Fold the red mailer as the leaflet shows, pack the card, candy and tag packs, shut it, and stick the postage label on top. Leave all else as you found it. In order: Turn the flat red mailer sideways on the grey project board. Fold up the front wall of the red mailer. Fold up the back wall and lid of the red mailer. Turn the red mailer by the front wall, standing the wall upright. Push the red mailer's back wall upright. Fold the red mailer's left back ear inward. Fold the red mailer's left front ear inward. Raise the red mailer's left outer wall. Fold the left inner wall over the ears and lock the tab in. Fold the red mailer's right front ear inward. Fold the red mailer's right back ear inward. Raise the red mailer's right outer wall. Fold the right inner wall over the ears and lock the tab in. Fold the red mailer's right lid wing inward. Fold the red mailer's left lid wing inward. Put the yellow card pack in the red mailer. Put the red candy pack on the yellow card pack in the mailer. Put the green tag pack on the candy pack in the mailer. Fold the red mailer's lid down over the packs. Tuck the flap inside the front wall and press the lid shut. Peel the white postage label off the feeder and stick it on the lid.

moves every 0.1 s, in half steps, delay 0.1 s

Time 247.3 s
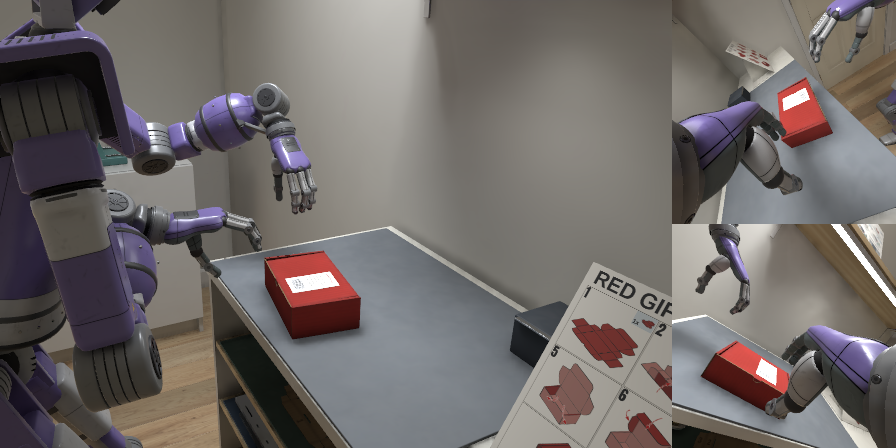C522 R459614492554582518578443526070t515504624i521589625m504589625r488590621e436615408 L479610553500600500447500585070t515496624i521411625m504411625r488410621e401588573

hold
hold
hold
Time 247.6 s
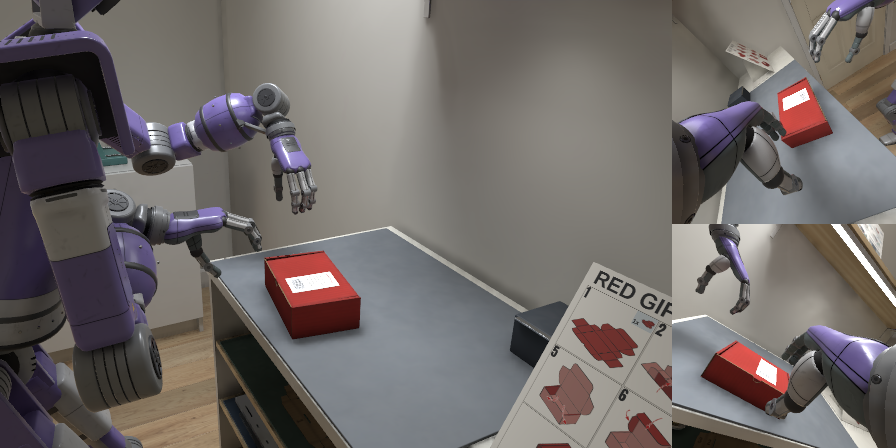C522 R459614492554582519578443526070t515504624i521589625m504589625r488590621e436615408 L479610553500600500447500585070t515496624i521411625m504411625r488410621e401588573

done
